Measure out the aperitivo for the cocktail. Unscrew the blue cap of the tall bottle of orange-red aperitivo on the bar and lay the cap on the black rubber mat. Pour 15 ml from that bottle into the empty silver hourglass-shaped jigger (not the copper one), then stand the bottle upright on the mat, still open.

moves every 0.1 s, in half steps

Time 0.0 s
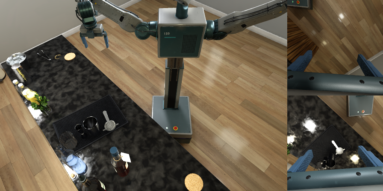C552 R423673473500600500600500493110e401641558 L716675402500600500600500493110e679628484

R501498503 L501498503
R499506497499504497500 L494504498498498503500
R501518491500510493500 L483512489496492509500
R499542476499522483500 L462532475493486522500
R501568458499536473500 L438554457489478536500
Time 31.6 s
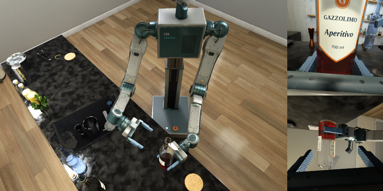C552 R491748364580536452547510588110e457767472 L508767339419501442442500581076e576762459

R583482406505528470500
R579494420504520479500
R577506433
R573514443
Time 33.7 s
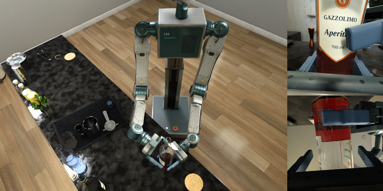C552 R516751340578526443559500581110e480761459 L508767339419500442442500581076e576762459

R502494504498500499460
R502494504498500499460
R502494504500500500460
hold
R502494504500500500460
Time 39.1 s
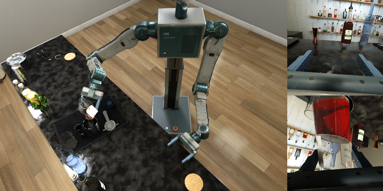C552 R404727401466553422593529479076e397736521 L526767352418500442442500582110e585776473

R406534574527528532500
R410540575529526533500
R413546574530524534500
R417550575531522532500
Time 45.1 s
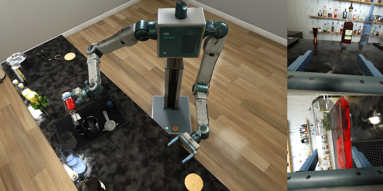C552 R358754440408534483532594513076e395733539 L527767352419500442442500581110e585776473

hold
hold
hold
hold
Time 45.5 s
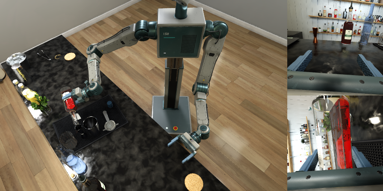C552 R358753440407534483532594513076e395734539 L526767352419500442442500581110e585776473

hold
R505490503
R505488503502500501500
R505486503503500502500
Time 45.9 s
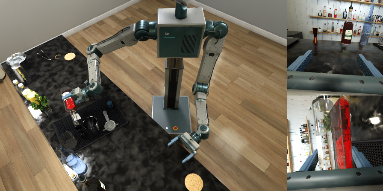C552 R358753440407534483532594514076e395734539 L526767352419500442442500581110e585776473

R505486503
R505486503502500504500
R505486503
hold
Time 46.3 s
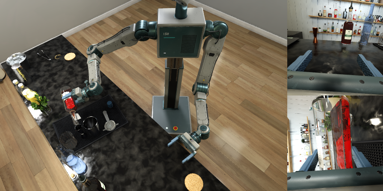C552 R358752440407533483531594515076e395734539 L527767352419500442442500581110e585776473

R504488505
hold
hold
hold
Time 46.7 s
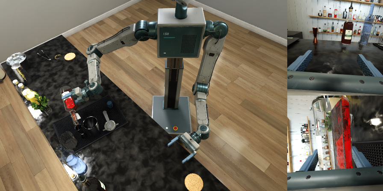C552 R358752440407533483531594515076e395734539 L526767352419500442442500581110e585776473

hold
hold
hold
hold
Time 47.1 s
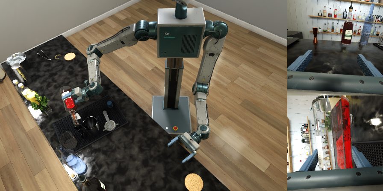C552 R358752440407533483531594515076e395734539 L526767352419500442442500581110e585776473

hold
hold
hold
hold
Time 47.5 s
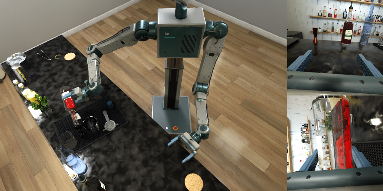C552 R358752440407533483531594515076e395734539 L526767352419500442442500581110e585776473

hold
hold
hold
hold
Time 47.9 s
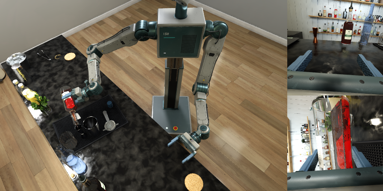C552 R358752440407533483531594515076e395734539 L526767352419500442442500581110e585776473

hold
hold
hold
hold
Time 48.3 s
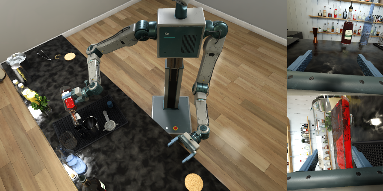C552 R358752440407533483531594515076e395734539 L527767352419500442442500581110e585776473

hold
hold
hold
hold
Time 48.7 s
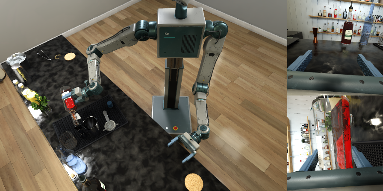C552 R358752440407533483531594515076e395734539 L527767352419500442442500581110e585776473

hold
hold
hold
hold
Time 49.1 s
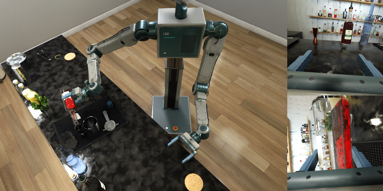C552 R358752440407533483531594515076e395734539 L527767352419500442442500581110e585776473

hold
hold
hold
hold
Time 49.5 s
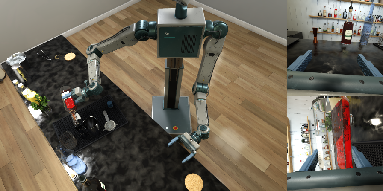C552 R358752440407533483531594515076e395734539 L527767352419500442442500581110e585776473

hold
hold
hold
hold
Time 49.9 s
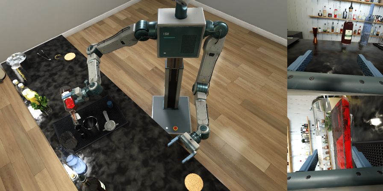C552 R358752440407533483531594515076e395734539 L527767352419500442442500581110e585776473

hold
hold
hold
hold
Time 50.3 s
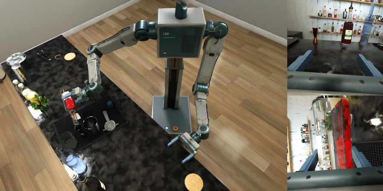C552 R358752440407533483531594515076e395734539 L527767352419500442442500581110e585776473

hold
hold
hold
hold
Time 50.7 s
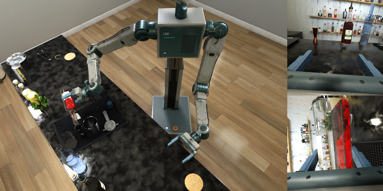C552 R358752440407533483531594515076e395734539 L527767352419500442442500581110e585776473

R505494503
R505502503494500498500
R504512505487500494500
R504514505481500492500
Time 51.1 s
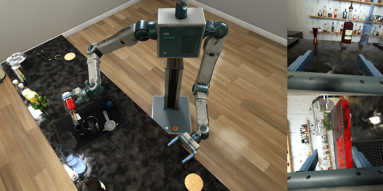C552 R358753440407534483532594513076e395734539 L527767352419500442442500581110e585776473

R504510505481500492500
R505502503486500493500
R505494503491500496500
R505490503
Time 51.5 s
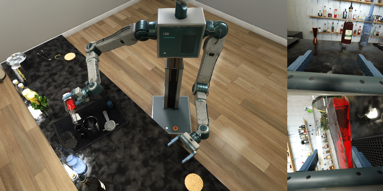C552 R358756440409536480536593504076e394730540 L526767352419500442442500581110e585776473

hold
R505490503
hold
hold
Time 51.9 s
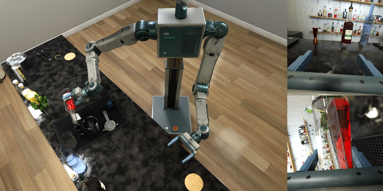C552 R358755440409537479537593504076e393729540 L527767352419500442442500581110e585776473

hold
hold
hold
hold
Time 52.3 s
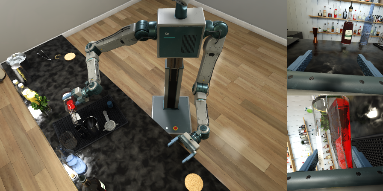C552 R358755440409537480537593504076e393730540 L527767352419500442442500581110e585776473

hold
hold
hold
hold
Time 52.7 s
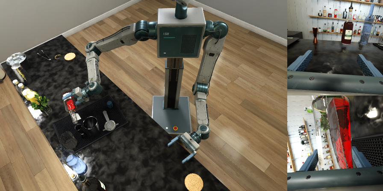C552 R358755440409537479537593504076e393730540 L526767352419500442442500581110e585776473

hold
hold
hold
hold
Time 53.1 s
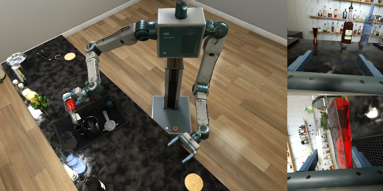C552 R358755440409537480537593504076e393730540 L527767352419500442442500581110e585776473

hold
hold
hold
hold
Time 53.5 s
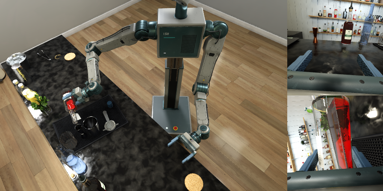C552 R358755440409537480537593504076e393730540 L526767352419500442442500581110e585776473

R503496507496500499500
R503502509492500497500
R502512511484500495500
R502520511477500492500
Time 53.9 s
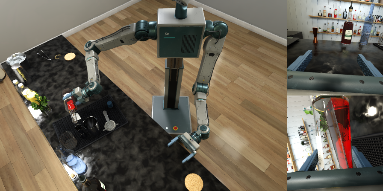C552 R358757440410537478539592499076e392727541 L527767352419500442442500581110e585776473

R501524506470500487500
R501520498464500486500
R503510488459502485500
R504502479457502486500
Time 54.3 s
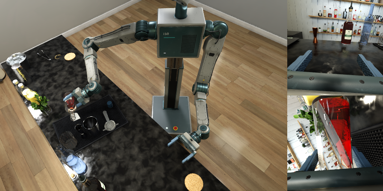C552 R357761439413540470546587481076e391721543 L526767352419500442442500581110e585776473

R506496473455504485500
R506492468453504484500
R506490468453504484500
R506488468453504484500
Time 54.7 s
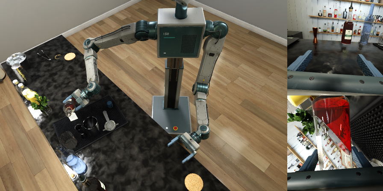C552 R358762434416539462553574459076e391723543 L527767352419500442442500581110e585776473

R506486468453504484500
R505486470453504484500
R504486469453504484500
R504486469453504484500
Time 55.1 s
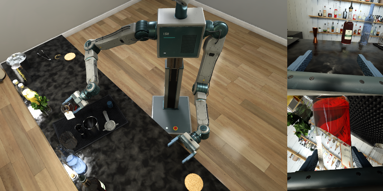C552 R358761428419537454559556441076e392726543 L527767352419500442442500581110e585776473

R502484468453504484500
R503484471454504482500
R501482469454504482500
R496480469454504482500
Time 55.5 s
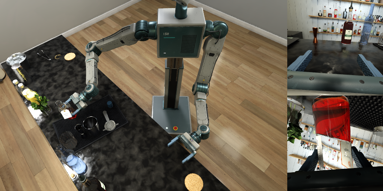C552 R357760422422533447562533428076e394730542 L526767352419500442442500581110e585776473

R491478466454506482500
R484478463454506482500
R476482460459508485500
R472488462466508487500
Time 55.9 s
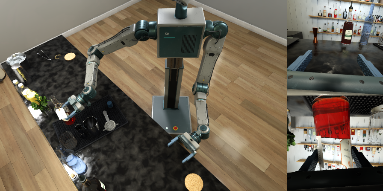C552 R354758416423528443561509421076e396736539 L527767352419500442442500581110e585776473

R474498471477508492500
R480508480484506495500
R489518491
R497522498
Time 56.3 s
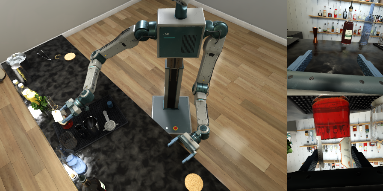C552 R350761412422526443559500419076e400744534 L526767351419500442442500581110e585776473

R502520501
R503512502
R505504503
hold
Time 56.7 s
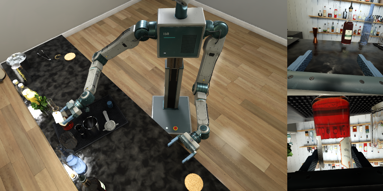C552 R350763412422526443559500419076e402747534 L527766352419500442442500581110e585776473

hold
hold
hold
R502502504498500499534
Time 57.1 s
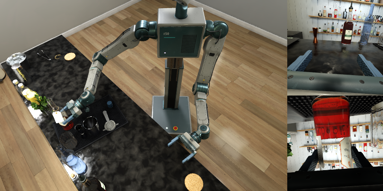C552 R350763412422525443559500419076e402747534 L527766352419500442442500581110e585776473

hold
hold
R503500502500500500500
hold
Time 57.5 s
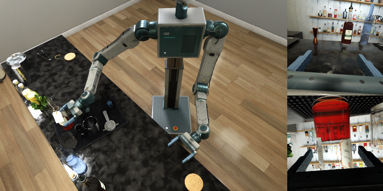C552 R350764412422525443559499419110e403747534 L527767352419500442442500581110e585776473

hold
hold
hold
hold
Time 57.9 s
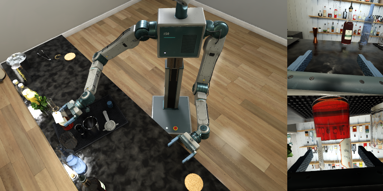C552 R350764412422525443559499419110e403747534 L527766352419500442442500581110e585776473

hold
R507494507
R517488514
R536480529
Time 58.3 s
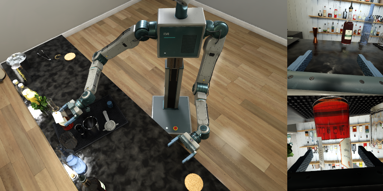C552 R351764413422525443559499419110e402747534 L527767352419500442442500581110e585776473

R560468544
R577462558
R588458563
R583460559
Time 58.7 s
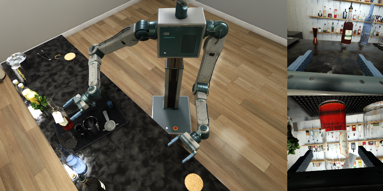C552 R362758421422525443559499419110e397737541 L527766352418500442442500582110e585776473

R568468549
R547476533 L502498501
hold
hold
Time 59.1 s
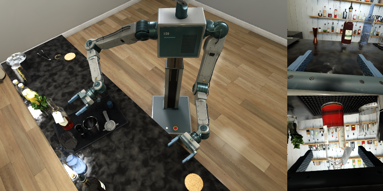C552 R369755426422525443559499419110e393727545 L527766352419500442442500581110e585776473

R506496506
hold
hold
hold
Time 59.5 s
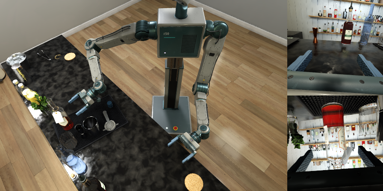C552 R370755426422525443559499419110e393726545 L527766352419500442442500581110e585776473

hold
hold
R499496502
hold
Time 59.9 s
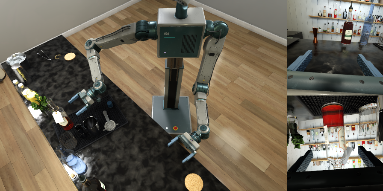C552 R370755426422525443559499419110e393726545 L527767352419500442442500581110e585776473

hold
hold
R503496502
hold
